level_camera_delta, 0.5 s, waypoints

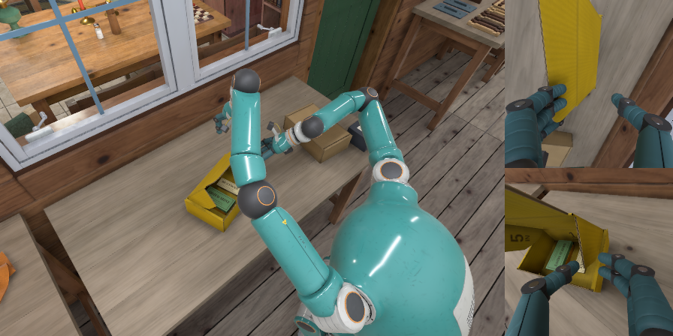R 45 852 726, -76 65 2, 23 24 94, 27, tips 0 -23 146, 12 21 147, -12 21 147. L -39 720 688, -19 98 11, -84 -22 50, 66, tips 0 42 146, 12 -40 147, -12 -41 146. Base. Camera 1006, 3 79 62, 100 -4 0

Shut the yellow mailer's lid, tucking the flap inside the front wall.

R514486500500500499501t500500500i500501500m500500500 L500500500500500500501t500500499i500499500m500500500 B500500500
